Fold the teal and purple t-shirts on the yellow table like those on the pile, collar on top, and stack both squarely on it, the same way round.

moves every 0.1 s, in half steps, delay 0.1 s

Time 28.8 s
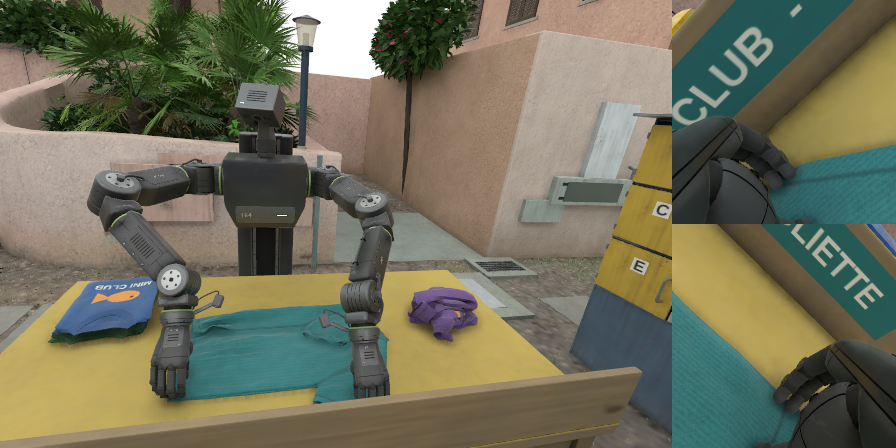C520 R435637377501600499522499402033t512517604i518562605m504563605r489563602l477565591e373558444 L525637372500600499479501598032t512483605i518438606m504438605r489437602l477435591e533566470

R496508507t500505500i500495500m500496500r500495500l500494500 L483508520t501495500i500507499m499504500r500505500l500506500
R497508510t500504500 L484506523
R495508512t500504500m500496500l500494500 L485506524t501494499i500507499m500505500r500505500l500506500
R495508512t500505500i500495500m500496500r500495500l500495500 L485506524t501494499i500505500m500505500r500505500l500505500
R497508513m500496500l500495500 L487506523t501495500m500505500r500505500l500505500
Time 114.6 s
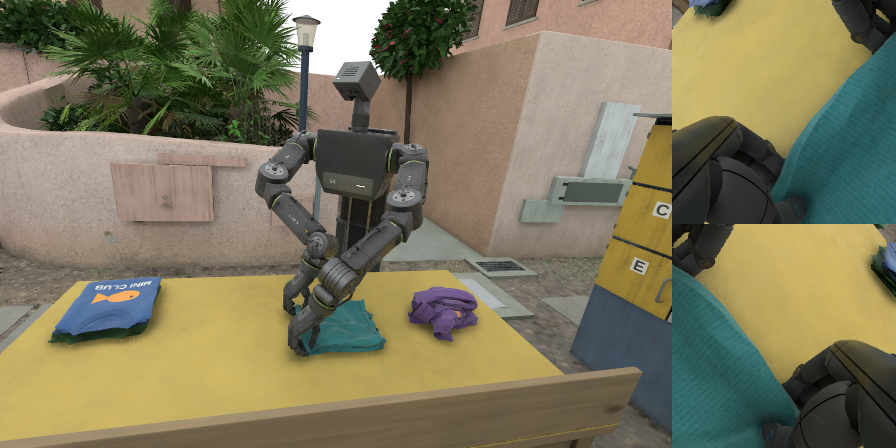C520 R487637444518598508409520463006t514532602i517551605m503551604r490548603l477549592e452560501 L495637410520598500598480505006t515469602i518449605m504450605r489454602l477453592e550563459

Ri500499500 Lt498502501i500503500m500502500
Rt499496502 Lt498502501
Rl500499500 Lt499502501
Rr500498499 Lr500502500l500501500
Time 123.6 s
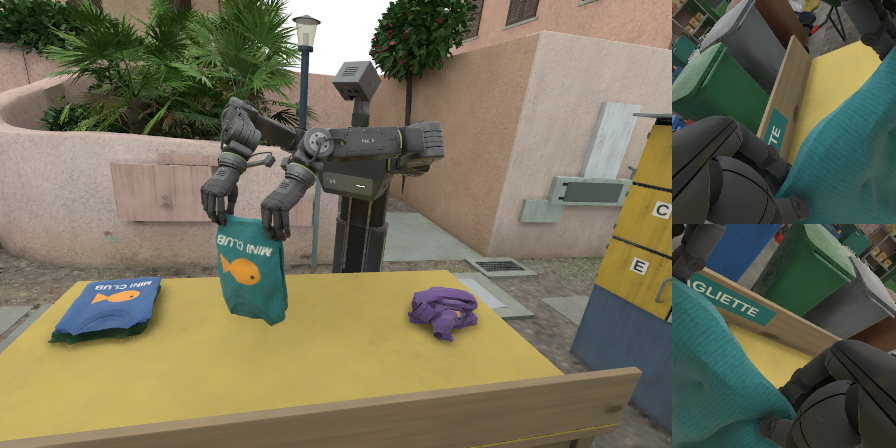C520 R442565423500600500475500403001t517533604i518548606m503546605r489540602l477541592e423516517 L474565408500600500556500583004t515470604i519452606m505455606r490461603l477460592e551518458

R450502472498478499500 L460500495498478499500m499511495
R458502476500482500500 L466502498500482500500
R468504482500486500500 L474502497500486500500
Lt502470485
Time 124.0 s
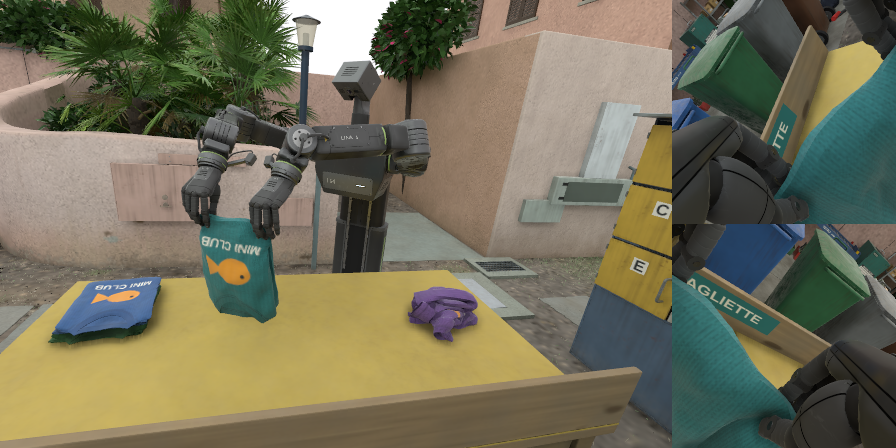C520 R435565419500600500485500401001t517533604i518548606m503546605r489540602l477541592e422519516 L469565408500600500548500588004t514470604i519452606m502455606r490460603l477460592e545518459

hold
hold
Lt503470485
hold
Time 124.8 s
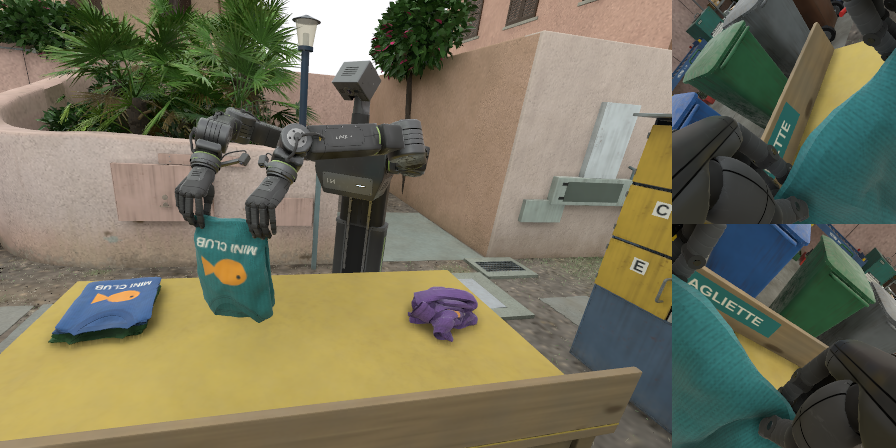C520 R433565418500600500489500401001t517533604i518548606m503546605r489540602l477541592e422521515 L468565408500600500544500590003t514470604i519452606m501455606r490460603l477460592e543518460

hold
hold
hold
hold
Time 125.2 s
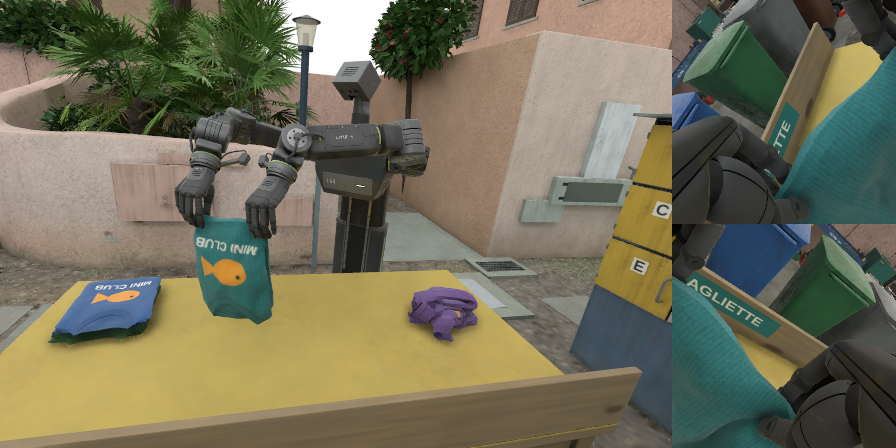C520 R433565418500600500489500401001t517533604i518548606m503546605r489540602l477541592e423521515 L468565408500600500545500590003t514470604i519452606m501455606r490460603l477460592e543518460

hold
hold
hold
hold
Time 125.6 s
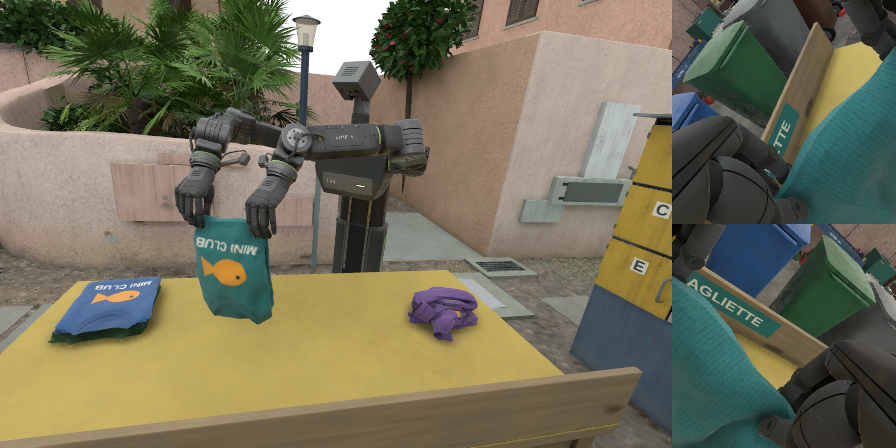C520 R433565418500600500489500401001t517533604i518548606m503546605r489540602l477541592e423521515 L468565408500600500545500590003t514470604i519452606m501455606r490460603l477460592e543518460

hold
hold
hold
hold
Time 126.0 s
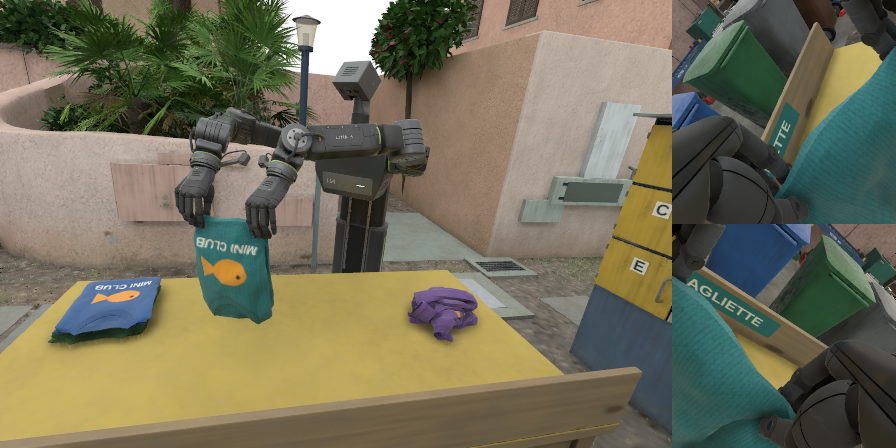C520 R433565418500600500489500401001t517533604i518548606m503546605r489540602l477541592e423521515 L468565408500600500545500590003t514470604i519452606m501455606r490460603l477460592e543518460

hold
B500498501
B501493504
B502486507
L491504498500500500500 B503479510
B503473513
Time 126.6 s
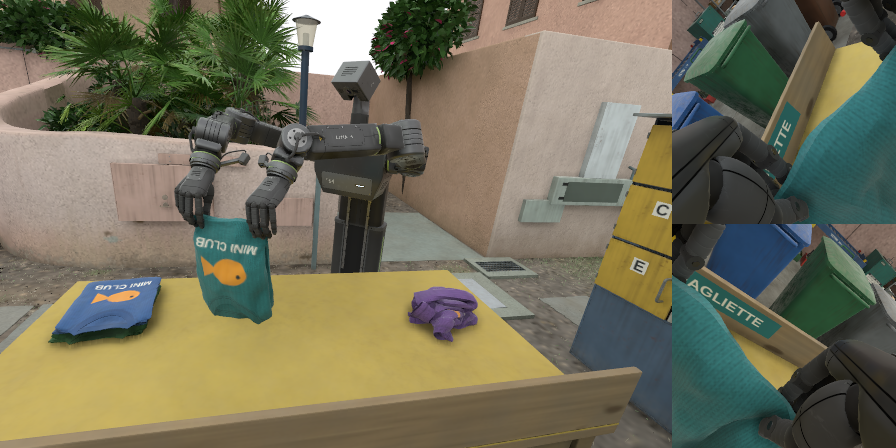C520 R432565417500600500490500400001t517533604i518548606m503546605r489540602l477541592e419521514 L467565408500600500543500590003t514470604i519452606m501455606r490460603l477460592e540518462

B504467517
L495502496 B504461520
B505456522
B506451524
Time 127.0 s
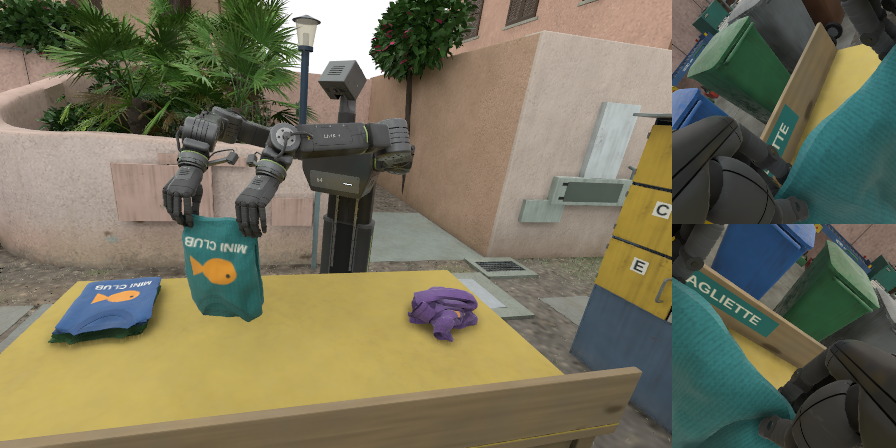C520 R427565417500600500494500400001t517533604i518548606m503546605r489540602l477541592e410521513 L461565409500600500540500592003t514470604i519452606m501455606r490460603l477460592e534518465

B507447527
Li497520491 B509442531
B510438533
B509434532
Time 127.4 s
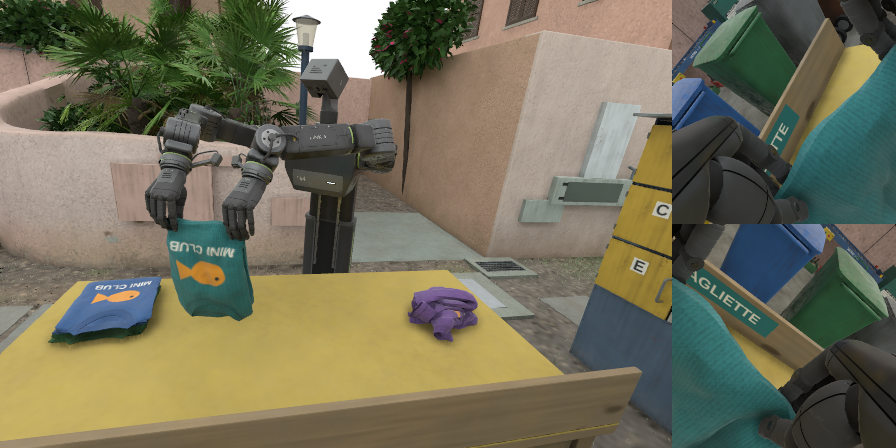C520 R419566413499600501502501400001t517533604i518548606m503546605r489540602l477541592e392520512 L455567407499600501532499595003t513470604i519453606m501455606r490460603l477460592e520517472

Lm503511495 B509431533
B509430535
B510426534
B511426536
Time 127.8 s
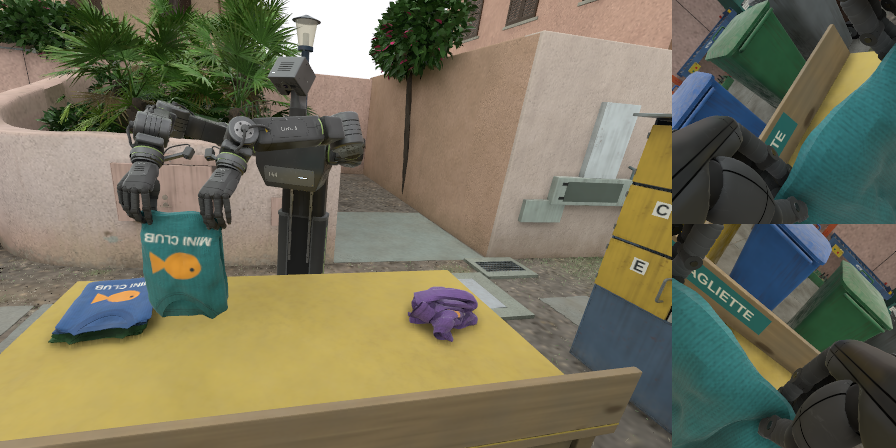C520 R403563416501600499513499401001t517533604i518548606m503546605r489540602l477541592e366521504 L438563415500600499522501598004t513470604i518453606m505454607r490461603l477460592e497518481

B512426538
B512427539
B512426539
B510428537
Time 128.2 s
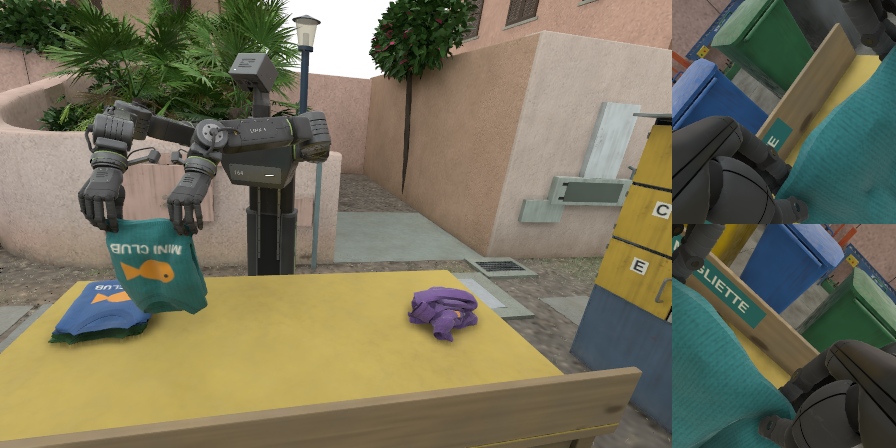C520 R389567405501600501524501403001t517533604i518549606m503546605r489540602l477541592e345520494 L424567407501600501511499599004t513470604i518453606m506454607r490461603l477460592e480517486

Rm501491496 B508430536
B508433535
R497506497 B509435533
B509438531
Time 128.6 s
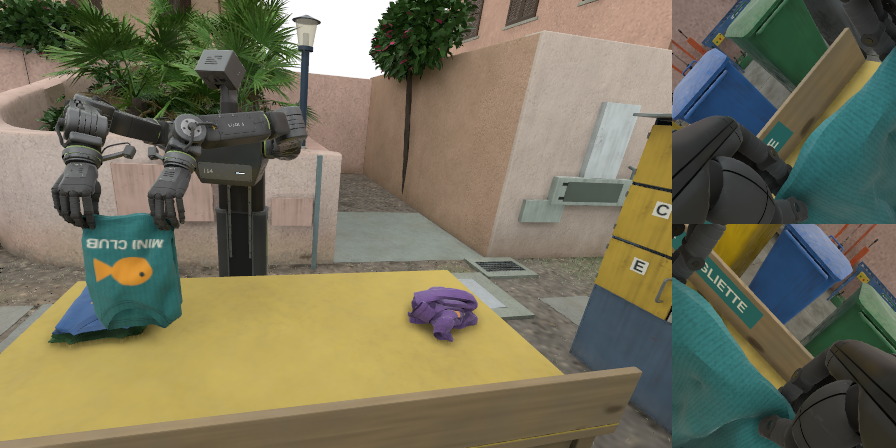C520 R382565403500600500533500406001t517533604i518549606m503545605r489540602l477541592e330519487 L417565409500600499502501600004t513470604i518453606m506454607r490461603l477460592e467517490

B509441529
B507446527
B506450526
L528512495 B505456524
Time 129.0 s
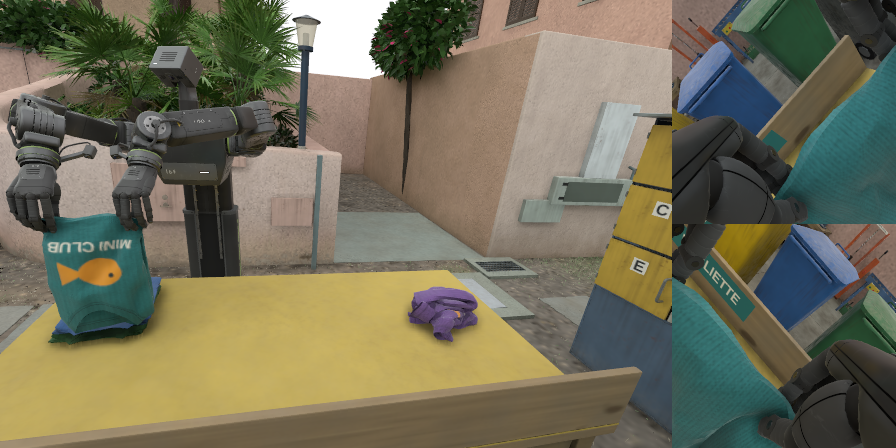C520 R369564398501600499542499409001t517533604i518549606m503545606r489540602l477541592e315518474 L403564407501600499492501600004t513470604i518453606m506454607r490461603l477460592e451516493

B505461521
B505466517
B504471513
B502478510
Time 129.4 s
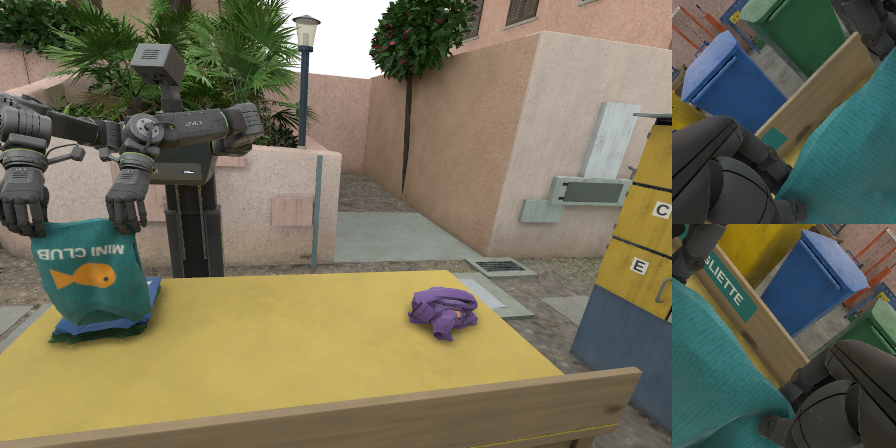C520 R366566392500600501546500411001t517533603i518549606m503545605r489540602l477541592e308519468 L400566403500600500487500599004t512470604i518453606m506454607r490461603l477460592e443517493

B501485508
B501491505
hold
hold
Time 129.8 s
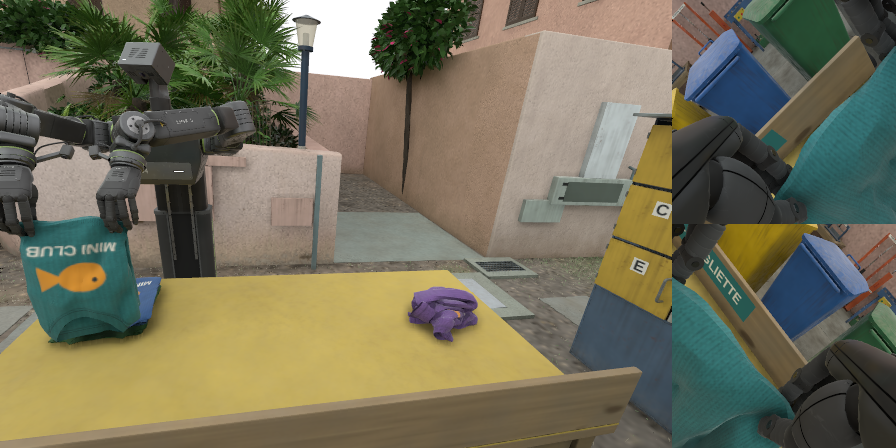C520 R363565391500600500548500413001t518533603i518549606m503545605r489540602l477541592e303518465 L397565402500600500484500599004t512470604i518453606m506454607r490461603l477460592e438517493

hold
hold
L501500506
hold
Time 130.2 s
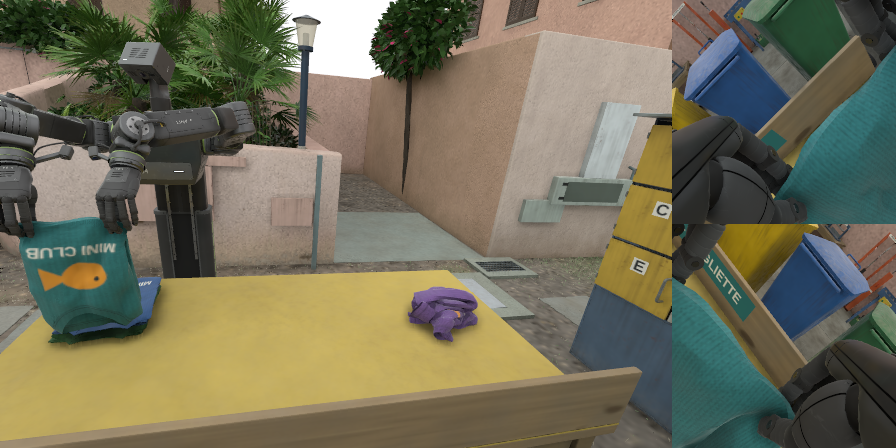C520 R363565391500600500548500412001t518533603i518549606m503545605r489540602l477541592e303518465 L397565402500600500485500599004t512470604i518453606m506454607r490461603l477460592e437516493

hold
hold
hold
hold
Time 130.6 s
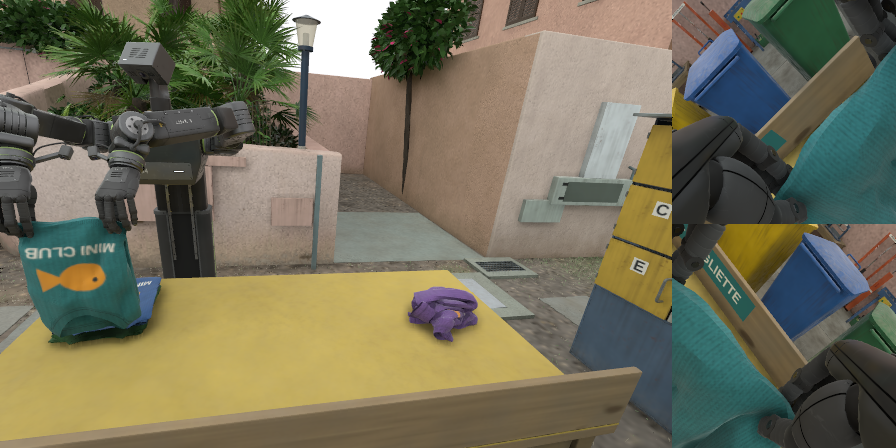C520 R363565391500600500548500412001t518533603i518549606m503545605r489540602l477541592e303518465 L397565402500600500485500599004t512470604i518453606m506454607r490461603l477460592e437516493

R502500504
hold
hold
hold
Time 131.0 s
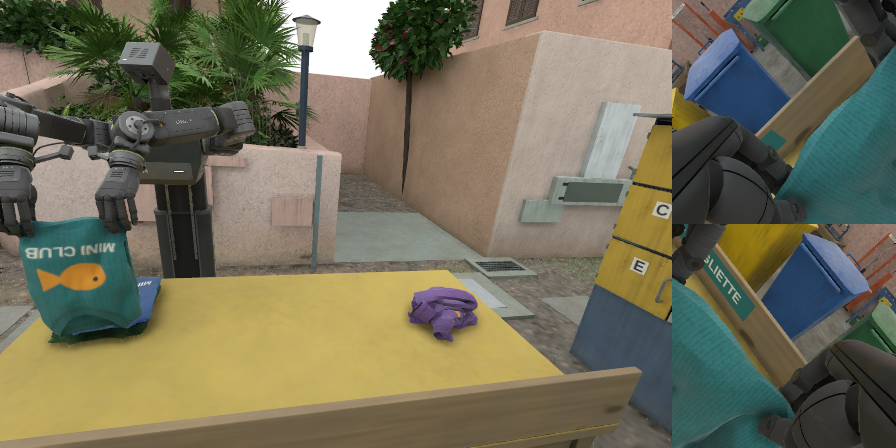C520 R363565391500600500548500412001t518533603i518549606m503545605r489540602l477541592e303518465 L397565402500600500485500599004t512470604i518453606m506454607r490461603l477460592e437516493

hold
hold
hold
hold
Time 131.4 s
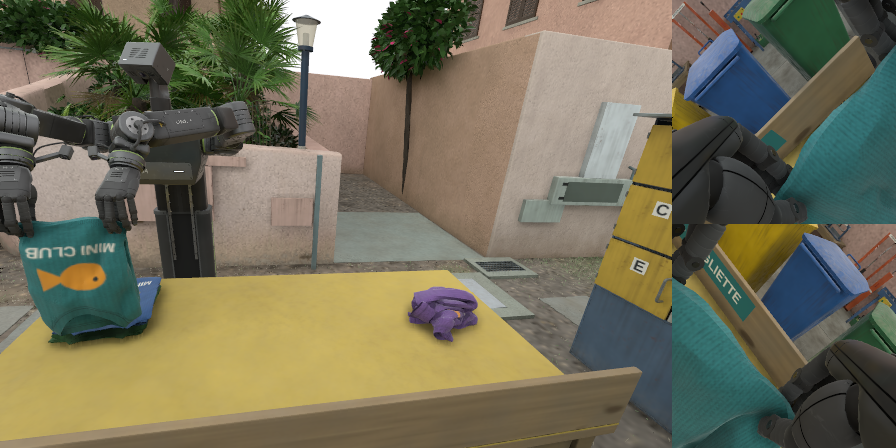C520 R363565391500600500548500412001t518533603i518549606m503545605r489540602l477541592e303518465 L397565402500600500485500599004t512470604i518453606m506454607r490461603l477460592e437516493

R505504491 L505506494
R507510479 L508510484
R511516468500498500500 L512516473500498500500
R512520463 L513520469
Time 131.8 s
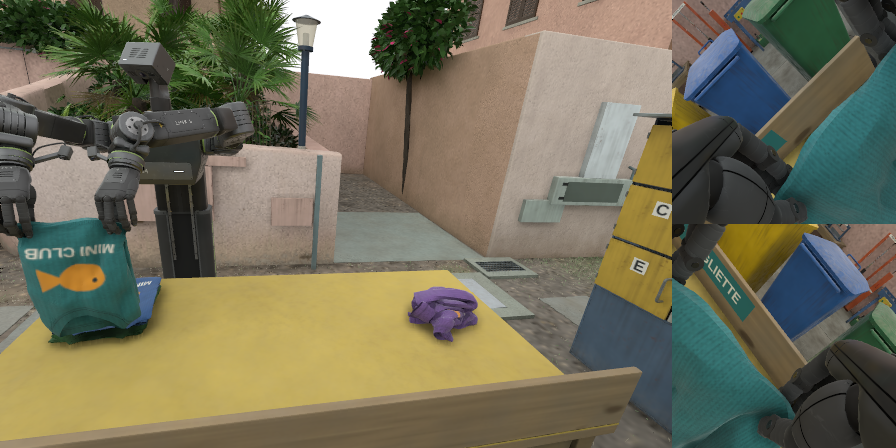C520 R363566389500600500548500413001t518533603i518549606m503545605r489540602l477541592e306520464 L397566401500600500484500599004t512470604i518453606m506454607r490461603l477460592e436518492

R510526466 L510526472
R507528472499498502500 L508530478500498500500
R506536484 L506536489
R504544493 L504544498
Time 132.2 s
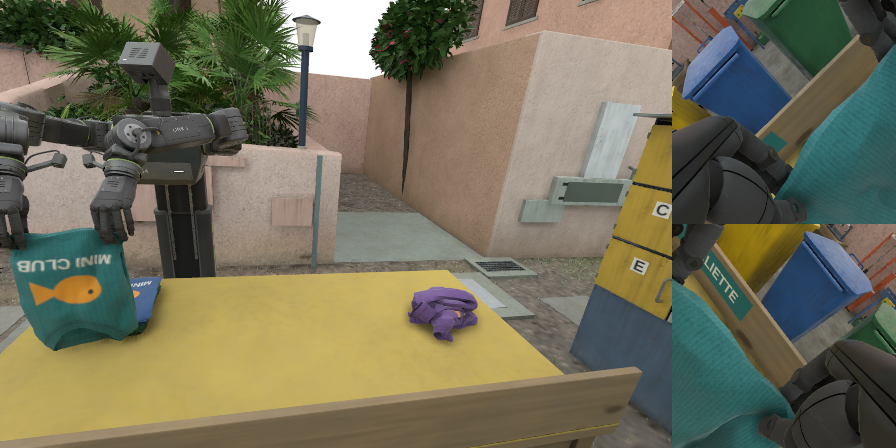C520 R365569384500600500549500413001t518533603i518549606m503545605r489540602l477541592e311524464 L398569396500600501484499599004t512470604i518453606m506454607r490461603l477460592e432521490

R503554503 L503554505498498499500
R501560508 L502562510
R498562512 L500562513
R496558517 L498560519e468518489
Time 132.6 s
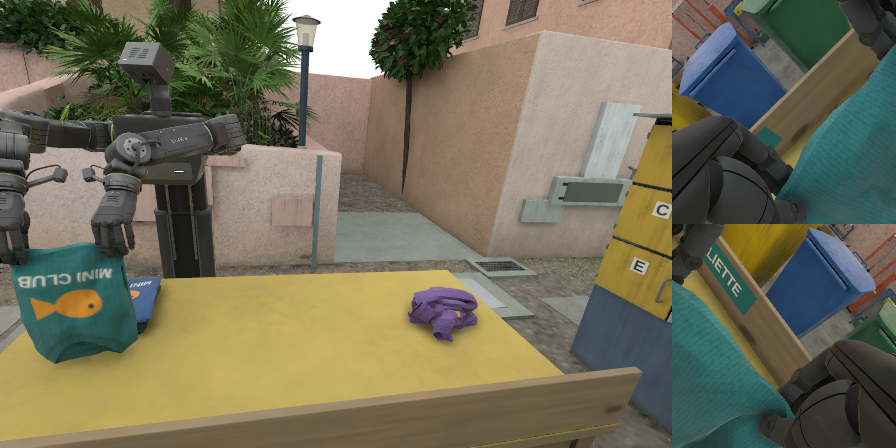C520 R365578383500600500550500413001t518533603i518549606m503545605r489540602l477541592e311530463 L398578395500600500483500598004t512470604i518453606m506454607r490461603l477460592e432526489

R493550531e439508496 L493550531
R487540544 L489540545
R483530558 L486530558
R479524566 L482522566
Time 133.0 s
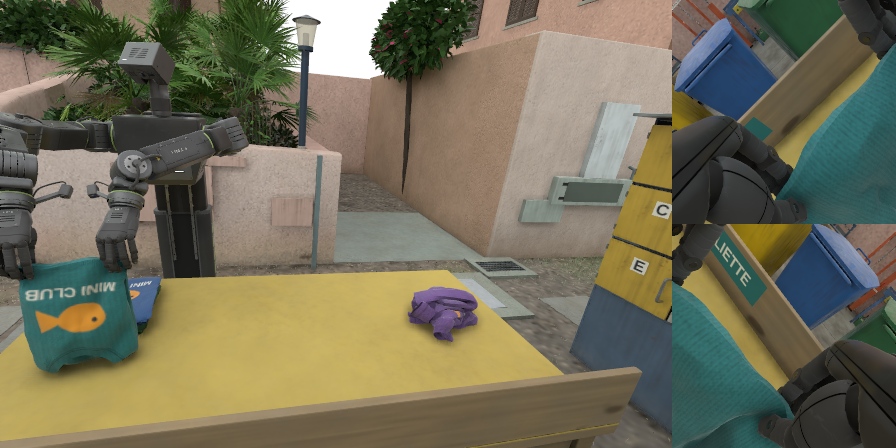C520 R364585386500600499550500413001t518533603i518549606m503545605r489540602l477541592e307530463 L397585398500600500483500598004t512470604i518453606m506454607r490461603l477460592e434527489

R480516569 L481516567
R480512569 L481512567
R481508567500498500500 L482510566499500502500
R481508567498498499500e419484516 L482508566e488480498
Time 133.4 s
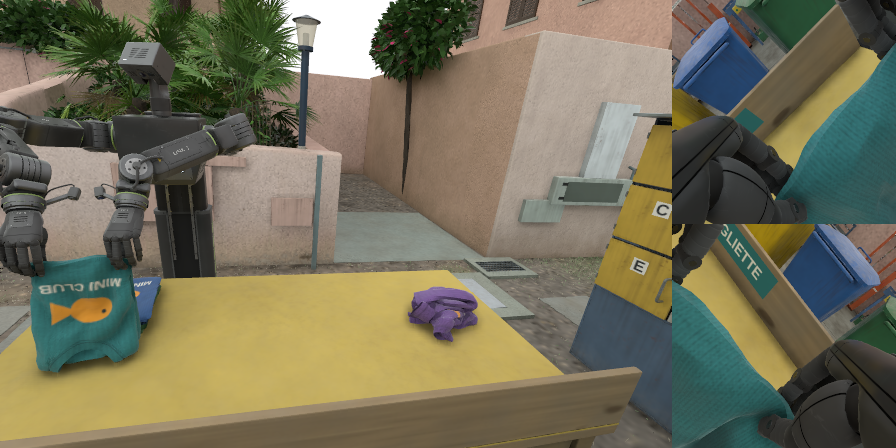C520 R359588397500600499550499413001t518533603i518549606m503545605r489540602l477541592e294525464 L393588409501600500482501598004t512470604i518453606m506454607r490461603l477460592e440523492

R482506566e422482519 L482508566497500500500
R481508564497500497500 L482506563497500500500
R482508560 L484508560496500499500
R483510558497500497500 L485510555
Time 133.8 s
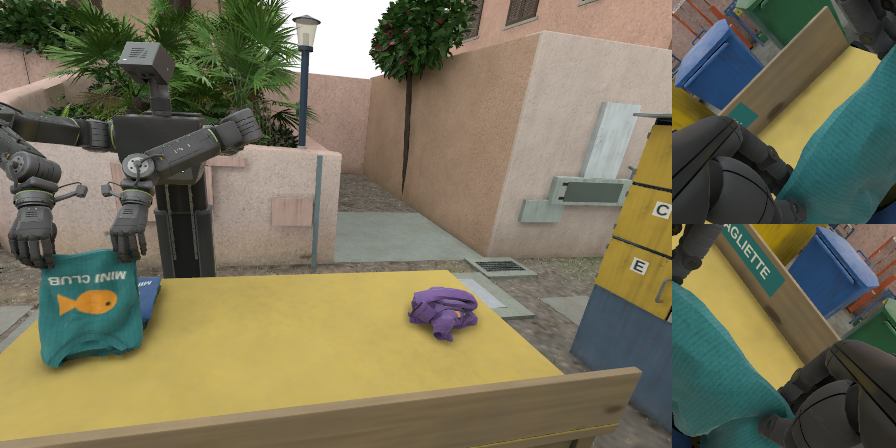C520 R356589405501600498550498414001t518533603i518549606m503545605r489540602l477541592e288522466 L390589418500600498483502598004t512470604i518453606m506454607r490461603l477460592e442521494

R485512553497500497500 L487512554496500499500
R485516550497500497500 L488516549496500499500
R487518547497500497500 L489518545496500499500
R488520542497500497500 L490520541496500499500e466500482
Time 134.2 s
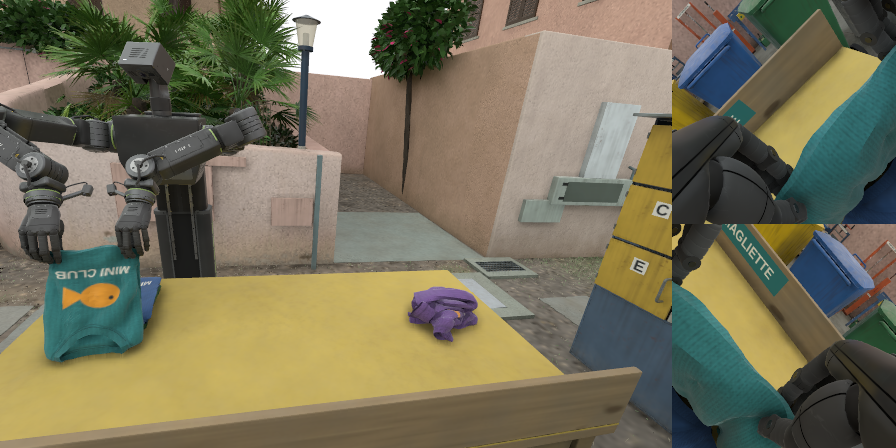C520 R354590413502600495550495413001t518534603i518549606m503545606r489540602l477541592e281522467 L387590426501600495483505598004t512470604i518453606m506454607r490461603l477460592e445520496

R491520536 L491520536496500499500e464500481
R492520532497500497500 L493518533496500499500e464500481
R497514523 L497514523
R499510514
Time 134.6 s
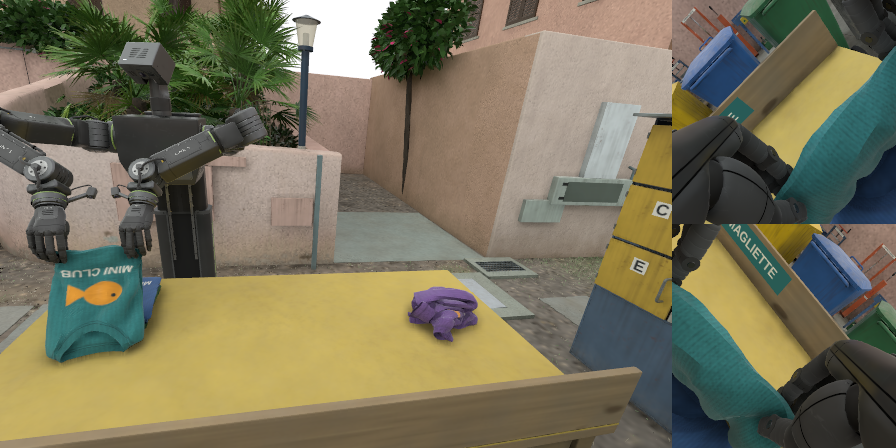C520 R351593419504600494550492414001t518534603i518549606m503545606r489540602l477541592e277524468 L385593431501600493483507598004t512470604i518453606m506454607r490461603l477460592e445520496

hold
hold
hold
hold
hold
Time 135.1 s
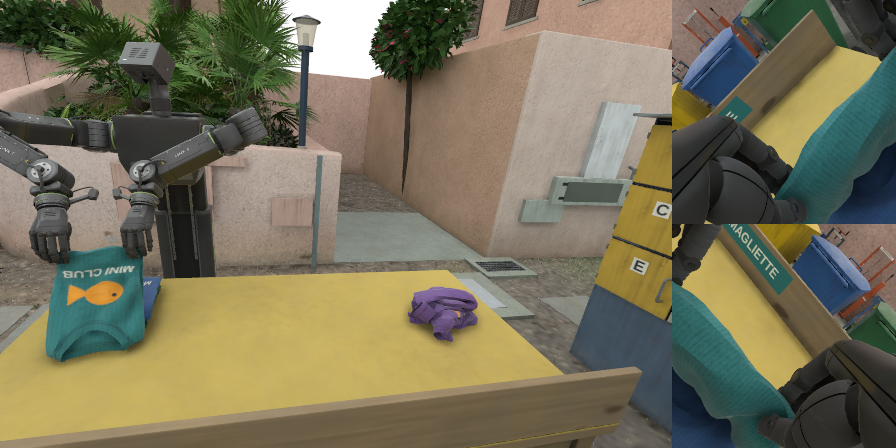C520 R351594420505600493550492414001t518534603i518549606m503545606r489540602l477541592e276525469 L384594433501600493483508598004t512470604i518453606m506454607r490461603l477460592e445521496

R502500504 L505500504
R505498507 L506500508
R506498508 L508498509
hold
R505500507
hold
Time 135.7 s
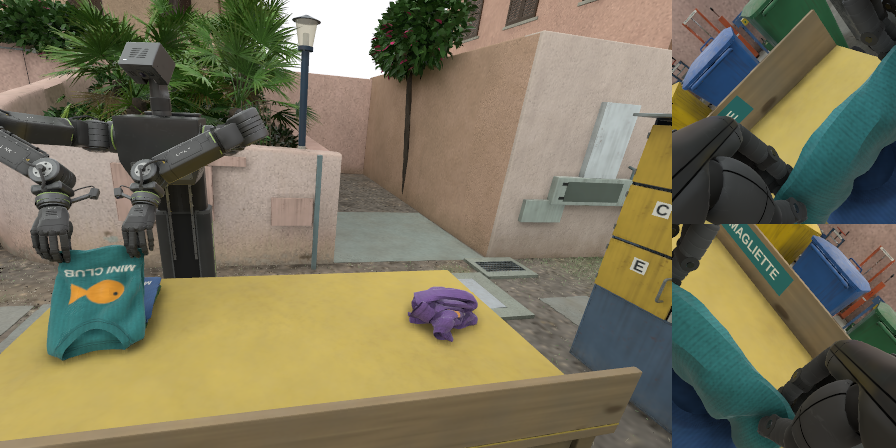C520 R351594421505600493550492414001t518534603i518549606m503545606r489540602l477541592e276525469 L385594434501600492483508598004t512470604i518453606m506454607r490461603l477460592e446520496

hold
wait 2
R500506510 L502506510497500500500
R496512517497500500500 L499512517
R491518526496500499500 L494518526494500501500
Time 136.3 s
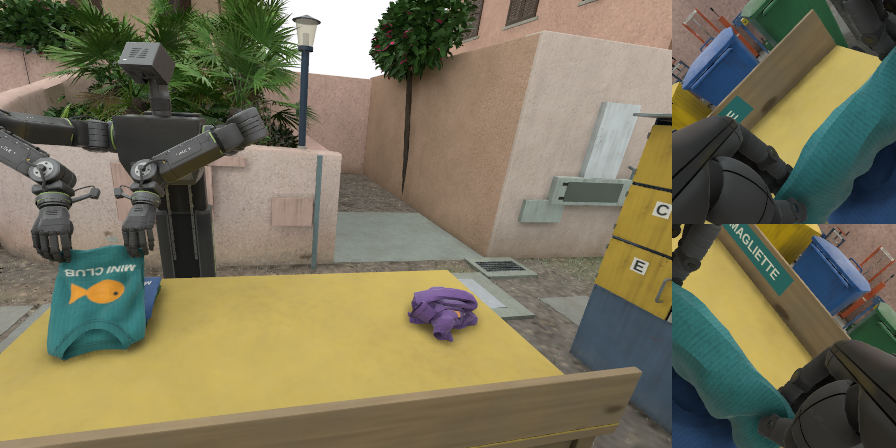C520 R351594422504600493550492414001t518534603i518549606m503545606r489540602l477541592e275526469 L385594434501600492483508598004t512470604i518453606m506454607r490461603l477460592e446521496

R489520532e445516522 L492522532493500499500
R488524537494500498500e444518524 L489524535493500499500
R487528538494500498500 L488526539493500499500
R486532543494500498500 L488530542493500499500
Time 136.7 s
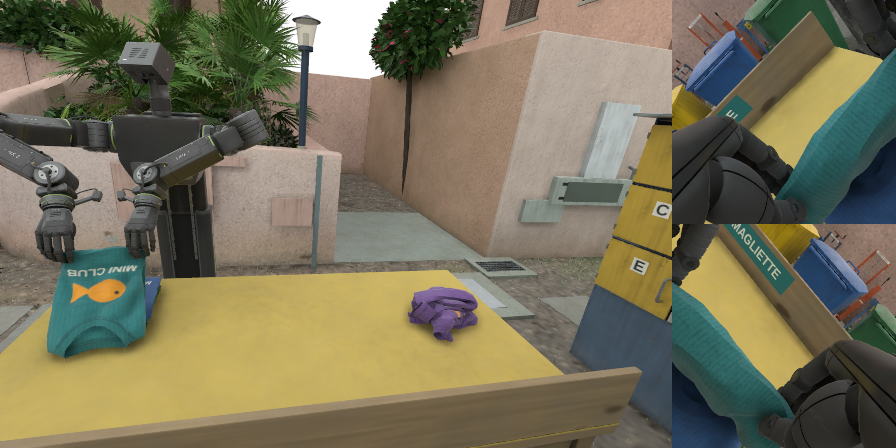C520 R349597426506599490550489414001t518534603i518549606m503545606r489540602l477541592e272528470 L383597439502599489483511598004t512470604i518453606m506454607r490461603l477460592e446523496

R486534543494500498500 L487532544491498498500e452518471
R486536545493498496500 L487536544491498498500e450520469
R486536545493500496500 L487538547491500498500e447522469
R485540547494500495500 L487540547491500498500
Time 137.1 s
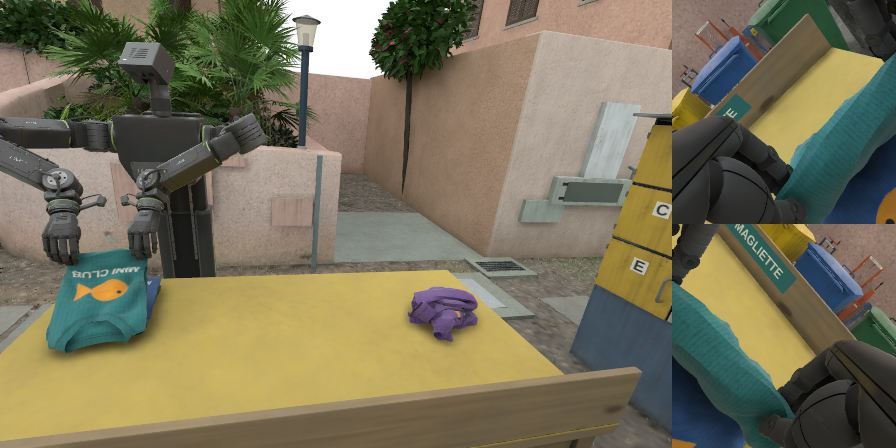C520 R347602433507599486549484414001t518534603i518549606m503545606r489540602l477541592e267533472 L380602445503599485482516597004t512470604i518453606m506454607r490461603l477460592e444526494

R487540547494500495500 L487542547490500500500
R487542547494500495500 L489542545
R489544545493500496500 L490544544493500499500e437526469
R488544542493500496500 L490544544491500498500e429518467
